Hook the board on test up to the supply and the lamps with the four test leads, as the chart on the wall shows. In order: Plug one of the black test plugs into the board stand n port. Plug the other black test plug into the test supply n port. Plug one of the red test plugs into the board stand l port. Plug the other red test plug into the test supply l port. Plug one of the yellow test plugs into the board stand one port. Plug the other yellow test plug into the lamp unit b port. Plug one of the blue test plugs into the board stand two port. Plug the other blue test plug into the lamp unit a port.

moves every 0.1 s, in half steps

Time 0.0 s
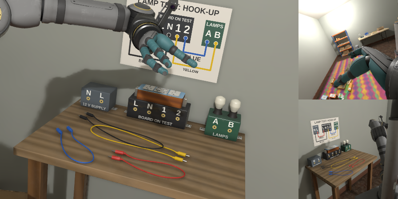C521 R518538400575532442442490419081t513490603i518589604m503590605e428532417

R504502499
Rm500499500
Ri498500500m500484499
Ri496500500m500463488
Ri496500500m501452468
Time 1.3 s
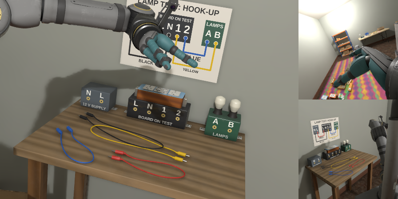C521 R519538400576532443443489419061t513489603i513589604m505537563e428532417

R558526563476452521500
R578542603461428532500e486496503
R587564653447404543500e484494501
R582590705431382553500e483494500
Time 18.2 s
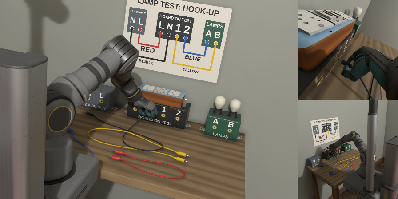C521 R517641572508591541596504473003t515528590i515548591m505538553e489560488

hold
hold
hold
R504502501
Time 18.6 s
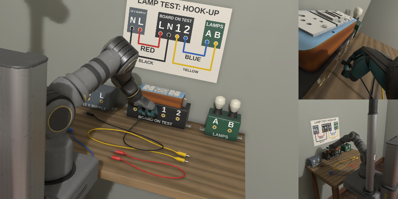C521 R517641573508591541596504473003t515528590i515548591m505538553e489561489

hold
hold
hold
hold
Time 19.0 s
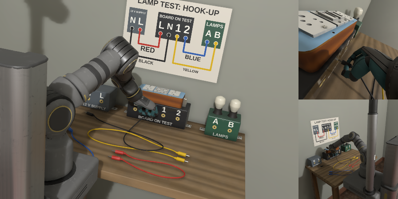C521 R517641573508591541596504473003t515528590i515548591m505538553e489561489

R501502501499500499500t500507497i501493496
hold
R501502504t501508497
hold
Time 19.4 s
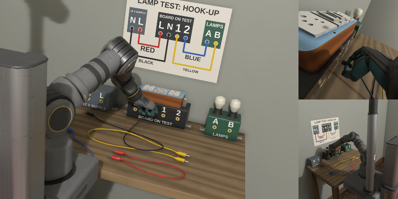C521 R517641573509591541596503473002t514528590i515548591m505538553e489561489

R501502504
R501502504t502508496i502492495
R503502506t502510495i502490494
R503502509t502512494i502489493
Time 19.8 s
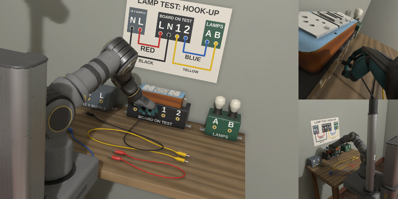C521 R517640574509591540596503473002t514529590i516548591m505538553e489562490

R503502511t502513493i502487492
R500502514t503515493i502486491
R500502517t503516492i502484490
R501500516
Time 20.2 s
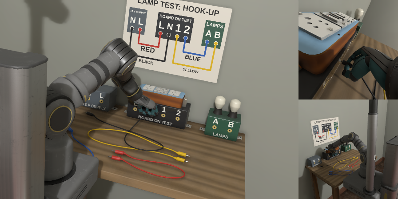C521 R517640575509591540596503473001t514529590i515548591m505538553e488563490

R501500516
R501500516
R501504516
R501506516
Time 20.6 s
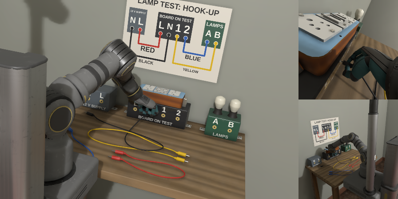C521 R517640576509591540596503473001t512530589i515548591m505538553e488564491

R501508516
R501508516
hold
R501504510499498501500
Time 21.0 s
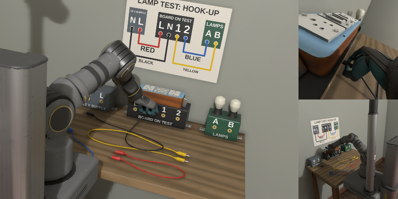C521 R518641577509591541596503473001t513530589i515548591m505538553e488565492

R501502510
R501500510
hold
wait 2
R501502501
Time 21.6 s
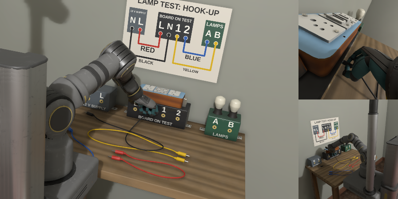C521 R518641577508591540596503473001t513530589i515548591m505538553e488565492

R503502494
Rt506515492
R503502494
R503502494
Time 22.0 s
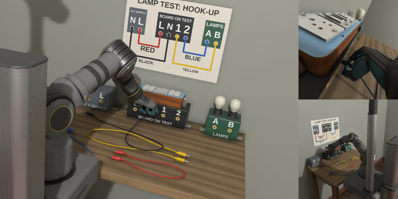C521 R518641576508591540596503474001t515529590i515547591m505538553e488564491

hold
R503502497t502512494i502488492
Rt502513494i503488492
Rt502514493i503486491
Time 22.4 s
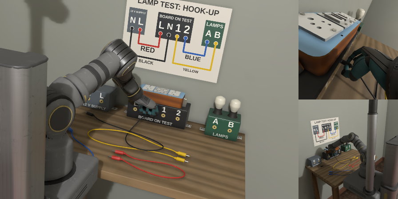C521 R518641576508591540596503474002t516529590i516547591m505538553e488564491

Rt502511495i502489493
Ri502489493
Rt502513493i503488492
Rt502511495i502490494
R503502500t500504498i500496498
Rt500499500i499500500
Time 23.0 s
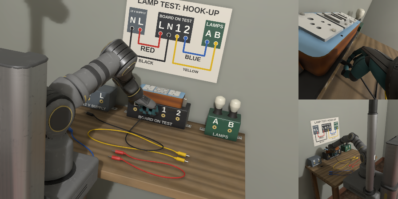C521 R518641576508591540596503474003t515528590i516547591m505538553e488564491

Rt500499500i499501500
Rt500498500i499502500
Rt500498500i499502500
R501500499t500495500i499507499m500500501
R500494497t499493500i499508499m500499505
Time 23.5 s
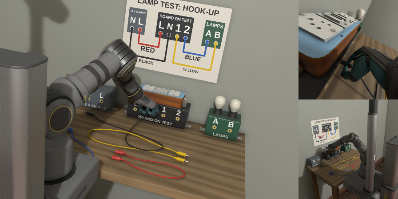C521 R518641576508591540596503474007t515525590i515550592m505538553e488564491

R499484493t499495500i499507500m500498506
R499470487t499499500m500499506e500476486
R497456480m500500505
R499452476
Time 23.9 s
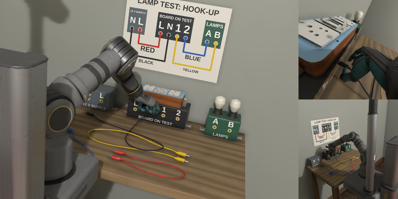C521 R517637574508591540596503474015t514520590i514558591m505536560e489561489

R498452477
R499468484m500500501
hold
R501496496
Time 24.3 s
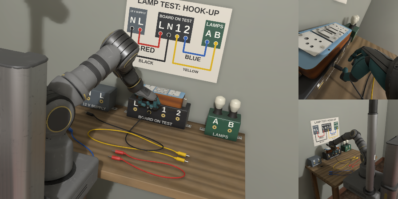C521 R517630572508591540596503474014t514521590i514558591m505536562e489556485

hold
hold
hold
R490484496500496500500
R477468494500490500500
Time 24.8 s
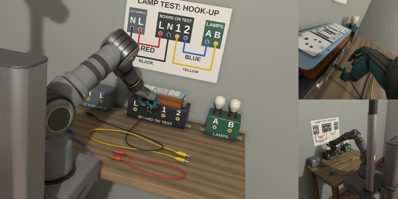C521 R517630571508591540597503474014t514521590i514558591m505536562e489555485

R462460492503478500500
R449464494503464500500
R436474495503454500500
R424482496503446500500
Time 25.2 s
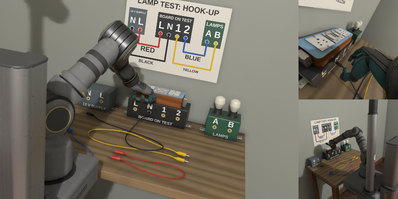C521 R509624571502591542599503489014t514521590i514558591m505536562e488548480

R411490497503440500500
R401496499503434503500
R395500498503430503500e492474472
R394504500503428503500e496480476
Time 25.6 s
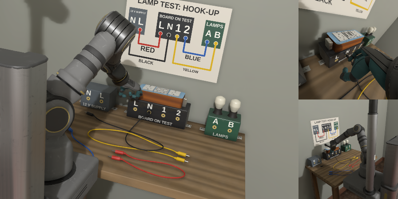C521 R496622570490590542598503518014t514521590i514558591m505536562e486542474

R395514501503428503500e500490486
R400524503503428503500e504500496
R408538503503430503500e510512507
R421548505503434503500e518524516
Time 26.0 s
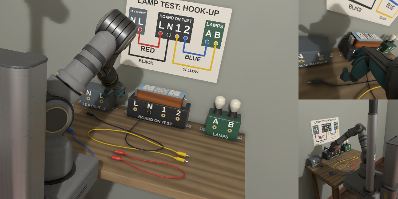C521 R477625571472589535582503557014t514521590i514558591m505536562e487542472

R435554508503440503500
R448558509503448503500
R460556511501458504500
R473548510501470504500
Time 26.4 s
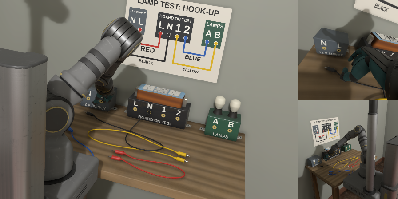C521 R467633572462589526561503579014t514521590i514558591m505536562e491547475

R483534508
R493518504501492501500
hold
hold
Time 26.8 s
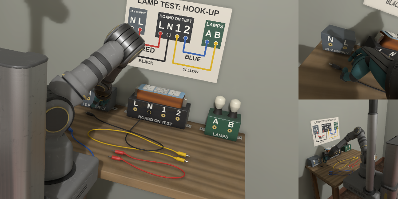C521 R465637573459588523555503584014t514521590i514558591m505536562e492550477

hold
hold
R491522511
R480540520500498500500
R473554526
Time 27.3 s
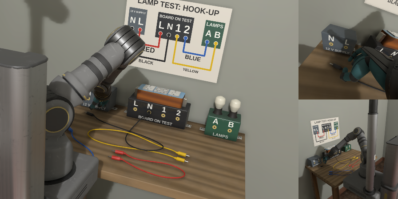C521 R464639574459588523555503584014t514521590i514558591m505536562e493552479

R474556525500496500500
R481550518
R487540513500496500500
R496528507
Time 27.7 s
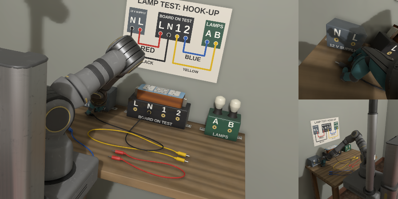C521 R460646577458588523553503585014t514521590i514558591m505536562e494559484

R499520504e498518513
Re500514508
hold
hold
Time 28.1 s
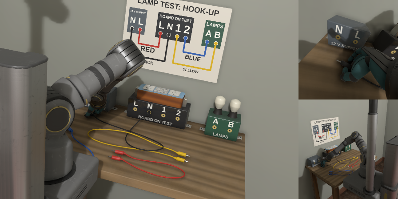C521 R460649578458588522552503585014t514521590i514558591m505536562e494562485

hold
R501502499t500503500i500497500
Rt501505500i501495500
R501504499
Ri500495500
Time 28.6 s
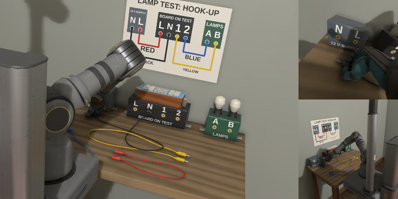C521 R460649578458588522553503585010t514524591i515555591m505536562e494562485

Rt500502500i500495500
hold
Rt500502500i501495500
Rt500503500i501495500
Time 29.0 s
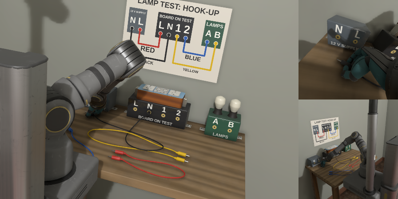C521 R460649578458588522553503585004t515526591i515549592m505536562e494562485

Rt500499500i500499500
Rt500502498i500498498m500500499
Rt500505497i500496497m500500497
hold
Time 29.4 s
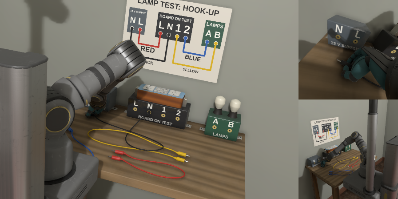C521 R460650578458588522552503585003t515527590i515548591m505536561e494562485

Rt500503499i500497499m500500497
Rm500500497
hold
R501498499t501503499i501496499m500500498
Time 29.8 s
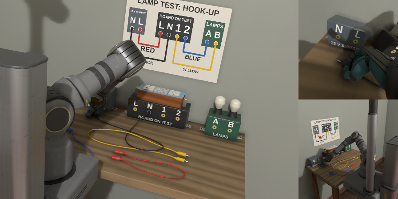C521 R460649578458588522552503585003t514527590i515548591m506536557e494562485

R500480500500504500500t501505498i501495498m500500498
R497460500500512500500m500500497
R496448499500526500500t501506498i501494498
R493450498500540500500
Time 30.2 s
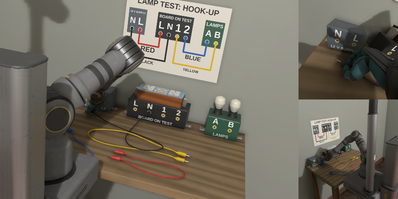C521 R459645578460588524557503582003t515527590i516547591m506537554e493558484

R490454496499552499500m500501499
R486456497499562499500
R479456498500570500500t501507497i501494496m500501499
R475460497500576500500t501508497i501493496e440494539
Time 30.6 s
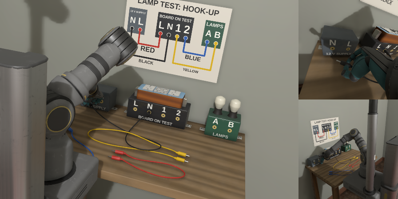C521 R457637578469588535579503562003t515527590i516547592m506537553e487553485

R470470498500578500500t501509496i501492495
R466482500499580499500t501510495i501491494
R466498505499580499500t501511495i502490494
R469510508499578499500t502512494i503489493
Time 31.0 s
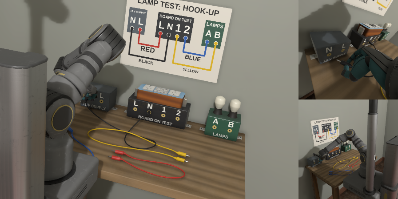C521 R453633578486588545597504524002t515528590i515547592m506538553e478555492

R476520512500572500500
R483524517500566500500
R490526524500556500500
R495524527500546500500
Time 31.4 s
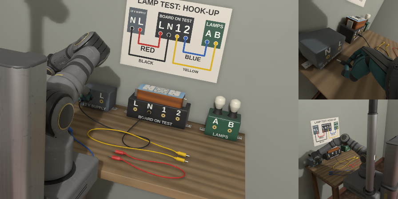C521 R450636581503588547599504487002t515528590i515547591m506538553e467564501

R500518520500530500500
R501512510
hold
Rt501508497i502492496
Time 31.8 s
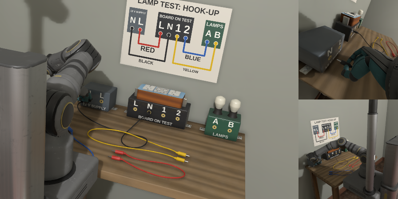C521 R450638584509589546597504474002t515528590i515547591m506538553e461570504

Rt500505498i501495497
hold
hold
Rt501505498
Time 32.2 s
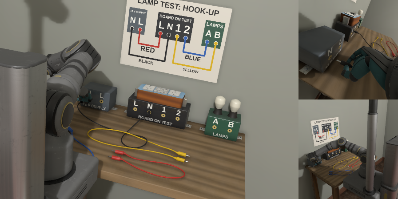C521 R450638584509588546597504474003t515528590i515547592m506538553e461570504

hold
R503500497
hold
hold
hold
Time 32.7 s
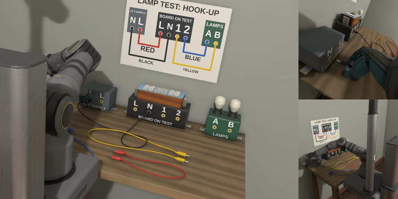C521 R450638584509588546597504474003t515528590i515547592m506538553e462570504

hold
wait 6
R504510507499504499500
R505516517497508500500
R508518523497510500500
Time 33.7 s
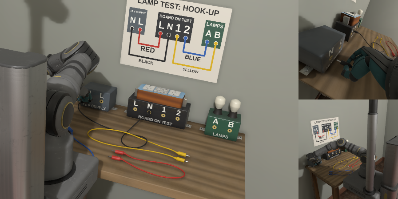C521 R450640585510589545596503472003t515528590i515547592m506538553e460571505

R507514521497512500500
R508508517
R507504513
R507502510
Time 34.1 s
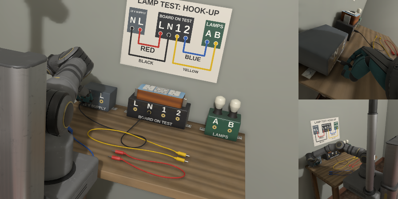C521 R451641588512589543595503468003t515527590i515547592m506538553e456576506

R506502509
hold
R504500504
hold
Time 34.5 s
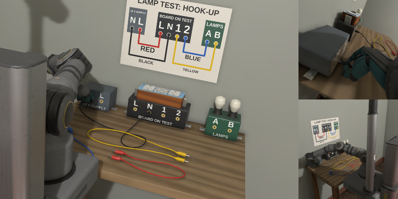C521 R452641590512589543595503468003t515527590i515547592m506538553e455578507

hold
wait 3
R503502500500500503500t501507497i501492495
R501502501i502492495
hold
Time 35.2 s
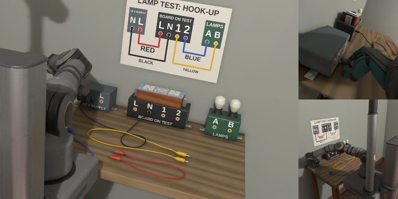C521 R452641590512589543595503468003t515528590i515547591m506538553e455578507

R501500501
R503500503t502508497i501491495
Rt502510496i501490494
R503502503t502512495i501488493
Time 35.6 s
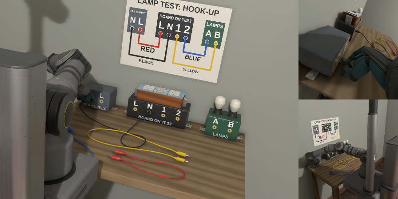C521 R452640590511589543595504468002t515528590i516547591m506538553e454578507

R504502504t503514494i503487492
R504502507500498500500t503515493i503486491
R505500511t503516492i503484489
R505500511
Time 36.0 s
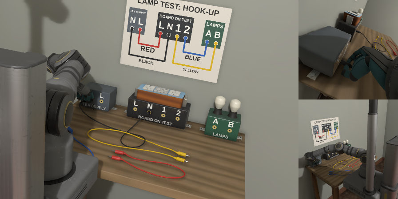C521 R452640591511589543595504468002t515528590i516547591m506538553e453579507

R505498511
R504498513
R504500513
R503504511
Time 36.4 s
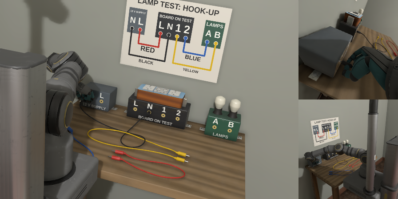C521 R452640592511590543595503468001t513529590i515548592m506538553e452581507

R504506510t504516491
R504506510
R504506510
hold
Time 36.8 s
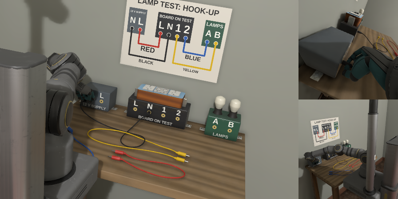C521 R452640593511589543595504468001t513529590i515548592m506538553e451582507

R503504506
hold
R503502506
hold
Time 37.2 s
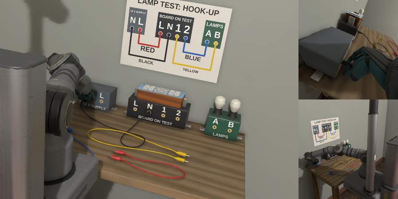C521 R452640594511589543595503468001t513530589i515548592m506538553e450583507

hold
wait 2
R504502499
R506504492
R506504489
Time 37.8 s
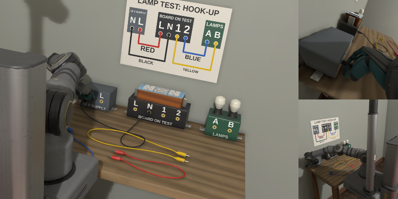C521 R452640593511589544595504469001t514529590i516548592m506538553e451582507

R504504487
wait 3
R503502494
hold
Rt501517490
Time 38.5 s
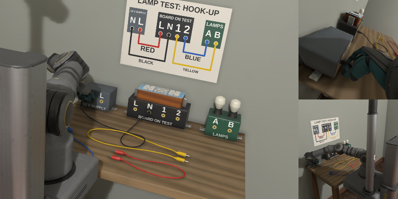C521 R452641593511589544595504469002t515529590i516547592m506538553e453580507

hold
hold
Rt501509495i501491495
R504502496t501500500i500499500
Rt501499500i501501500
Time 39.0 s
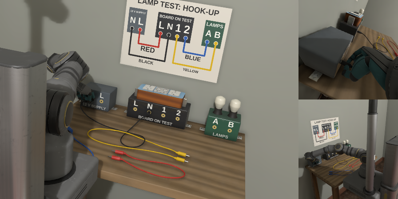C521 R452640593511589544595504469002t514528590i515547592m506538553e453580507

Rt500499500i500502500
R501502496t500498500i500502500
R501500496t500498500i499503500
R502494493t500493500i499510500m500499503
